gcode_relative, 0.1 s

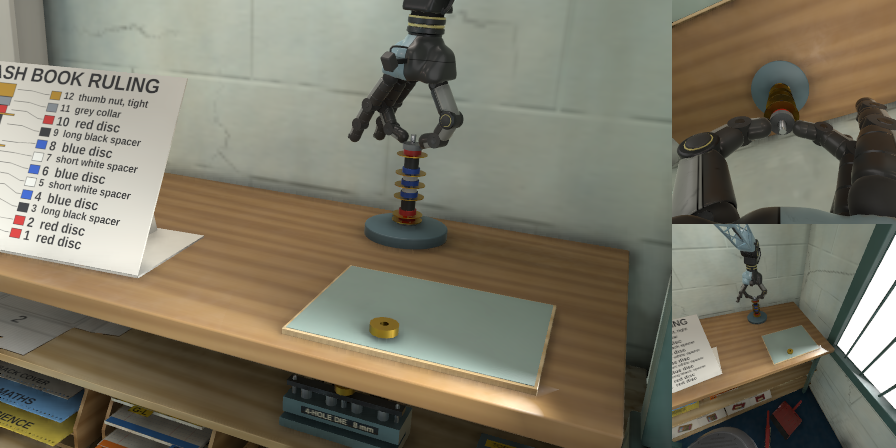R 853 -308 165, 0 4 -100, 4 100 4, 25, tips 0 -27 158, 30 101 174, 0 21 160, -30 95 177. Base. Camera -73 -927 385, 73 61 -32, 65 -76 5

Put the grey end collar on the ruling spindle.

G91 G1 X0.0 Y0.0 Z0.0 A0.0 B0.0 C0.0 S27.3
